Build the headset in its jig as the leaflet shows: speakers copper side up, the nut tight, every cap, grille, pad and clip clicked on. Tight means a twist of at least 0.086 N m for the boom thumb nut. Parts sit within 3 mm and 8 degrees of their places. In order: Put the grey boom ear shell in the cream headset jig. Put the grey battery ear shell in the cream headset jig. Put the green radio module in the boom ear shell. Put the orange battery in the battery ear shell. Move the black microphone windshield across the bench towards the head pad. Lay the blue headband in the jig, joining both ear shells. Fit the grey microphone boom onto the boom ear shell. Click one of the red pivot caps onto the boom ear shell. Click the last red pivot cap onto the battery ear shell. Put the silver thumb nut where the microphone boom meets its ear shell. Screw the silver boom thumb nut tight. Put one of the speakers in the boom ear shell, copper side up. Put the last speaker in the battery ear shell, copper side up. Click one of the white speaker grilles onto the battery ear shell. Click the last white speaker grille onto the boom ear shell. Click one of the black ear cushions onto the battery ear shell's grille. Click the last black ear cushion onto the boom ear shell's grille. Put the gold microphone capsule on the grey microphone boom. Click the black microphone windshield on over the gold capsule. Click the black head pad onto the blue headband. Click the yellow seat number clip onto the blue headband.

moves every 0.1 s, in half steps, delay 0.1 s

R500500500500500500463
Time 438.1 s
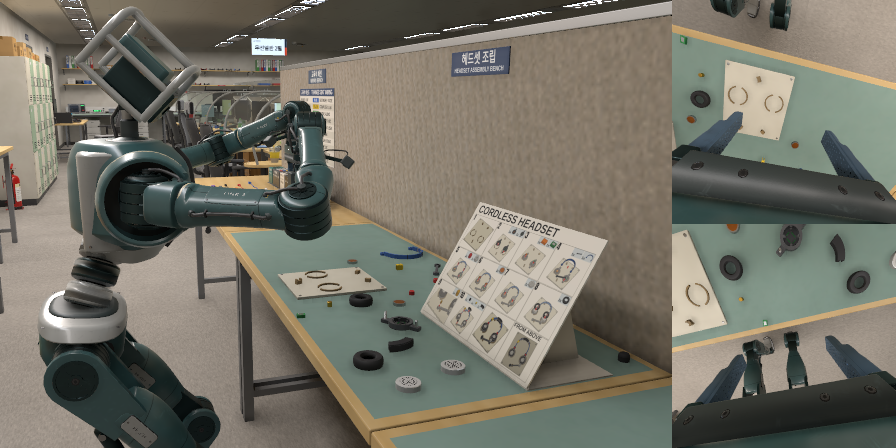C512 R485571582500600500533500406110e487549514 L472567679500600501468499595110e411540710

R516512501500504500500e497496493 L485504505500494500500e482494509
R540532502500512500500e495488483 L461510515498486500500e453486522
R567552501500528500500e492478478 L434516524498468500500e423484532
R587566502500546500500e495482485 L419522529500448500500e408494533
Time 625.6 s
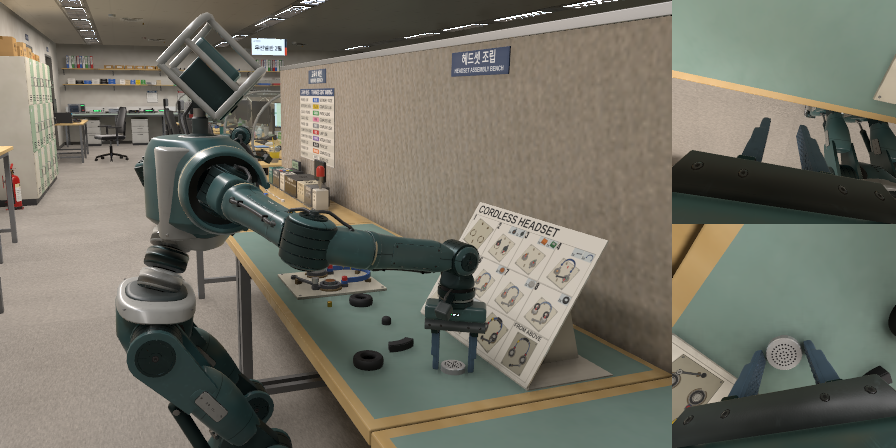C512 R556628527500600500402500521050e488558497 L426586732500600500531500405037e357559726

hold
hold
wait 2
R500480500
R500460500
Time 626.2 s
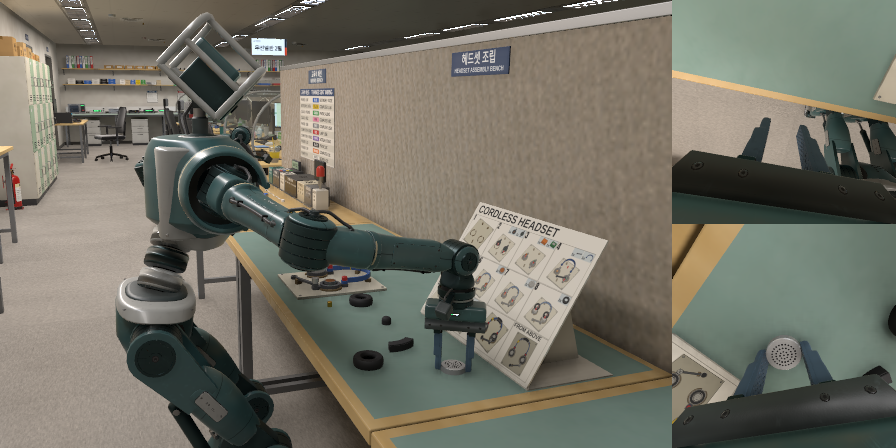C512 R556628527500600500402500520045e488558497 L426586732500600500531500405037e357559726

R497440506500494500500
R490434520500486500500
R473442558500476500500
R454460593500468502500e507488503
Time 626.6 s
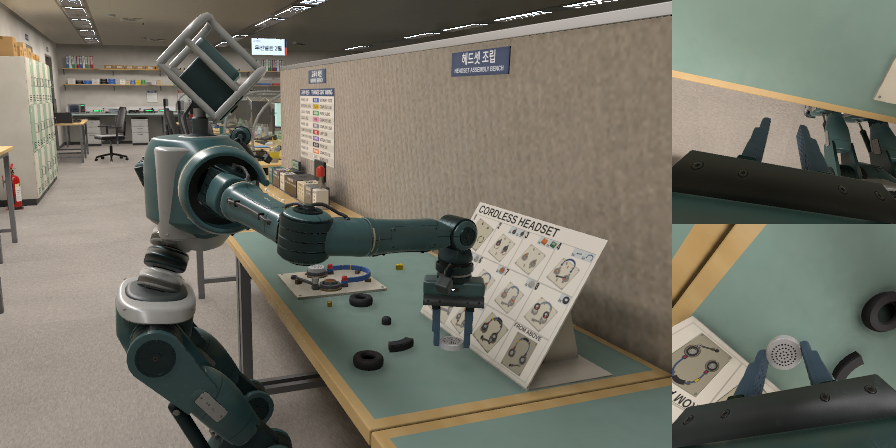C512 R555615530501600500401501514045e487556496 L426586732500600500531500405037e357559726

R446480612500464502500
R443494617502462502500
R441500619502460500500
R440500621502460500500
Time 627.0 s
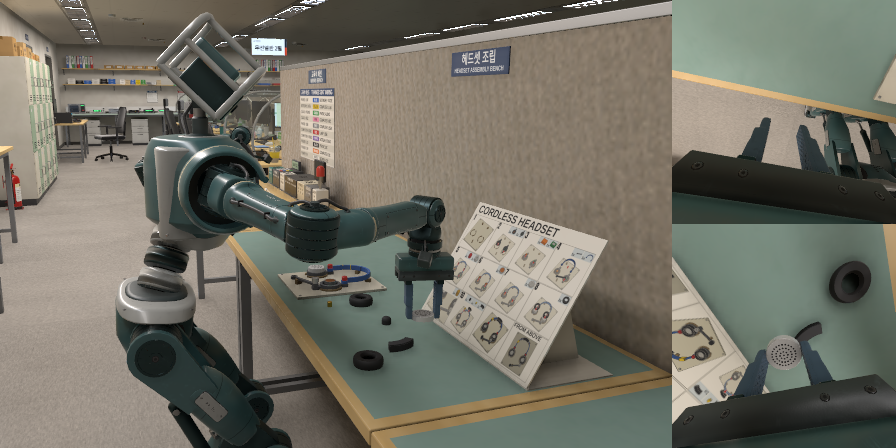C512 R543611554500600500401500486045e490555498 L426586732500600500531500405037e357558726

R441502619500462502500
R441502617500462502500
R441500619502462500500e556518568
R443500619502462500500e558514578
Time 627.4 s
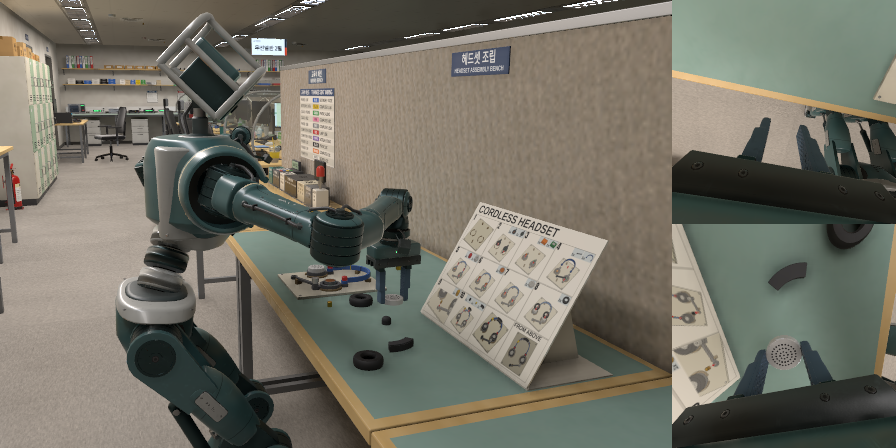C512 R529611580500600500409500458045e500560508 L426586732500600500531500405037e357558726

R443500619500462500500
R440500621500460500500
R441500619502462500500
R443500619502462500500
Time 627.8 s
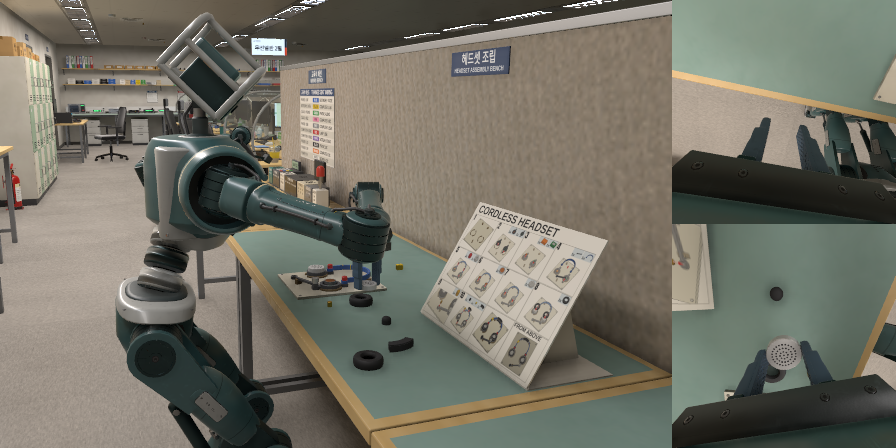C512 R516611605500600500425500434045e512563527 L426586732500600500531500405037e357559726

R441500619500460500500
R441500617500462500500
R443502619502462500500
R446504614502464500500
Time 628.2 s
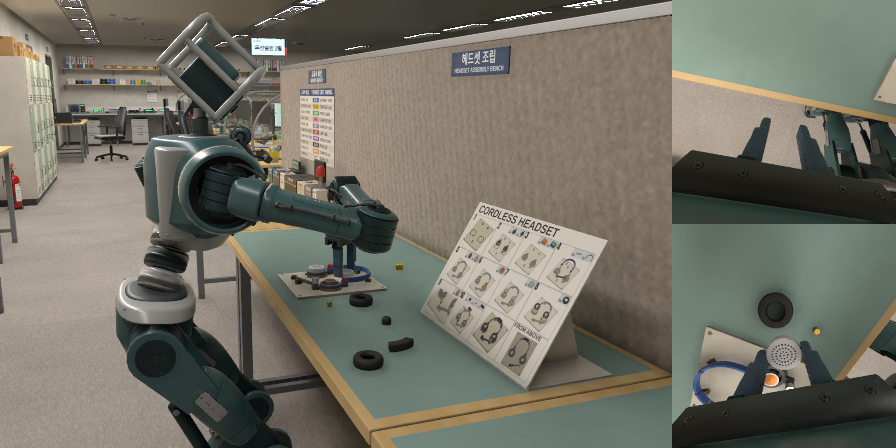C512 R503611631500600499447499415045e519566554 L426586732500600500531500405037e357558726

R457512586502474500500
R473520554502484500500
R489524524
R497522507
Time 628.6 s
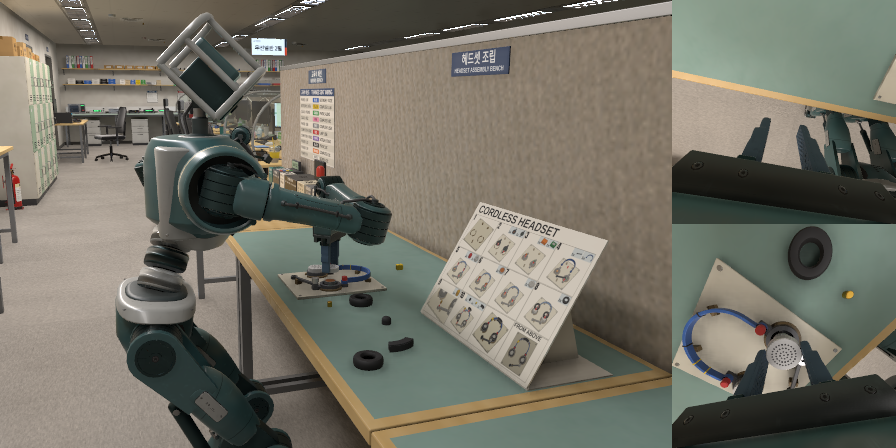C512 R495614647500600500463500407045e517567575 L426586732500600500531500405037e357558726

R500514500
R500508500
hold
hold
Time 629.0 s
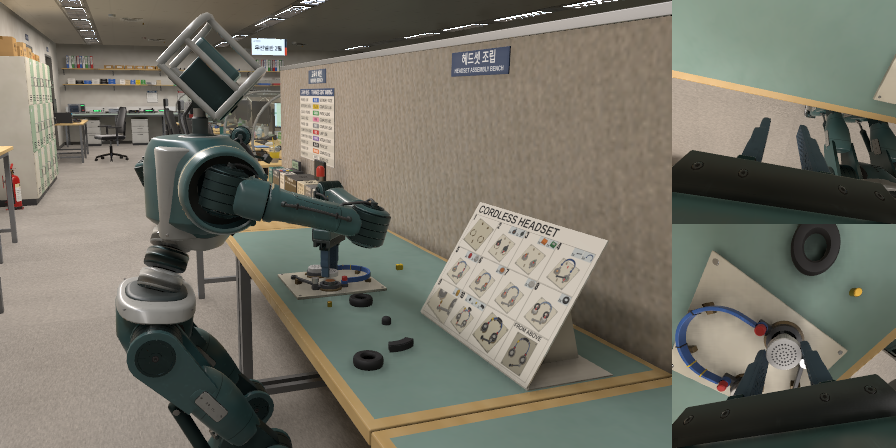C512 R495617648500600500463500407045e517568575 L426586732500600500531500405037e357559726

hold
hold
hold
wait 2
R502506498
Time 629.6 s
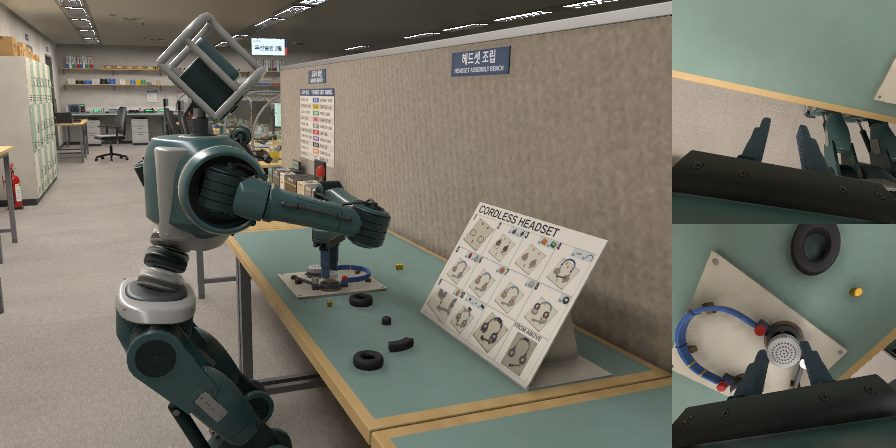C512 R495617648500600500463500407045e517568575 L426586732500600500531500405037e357559726

R503512496
R502514498
R500510500
R500510500
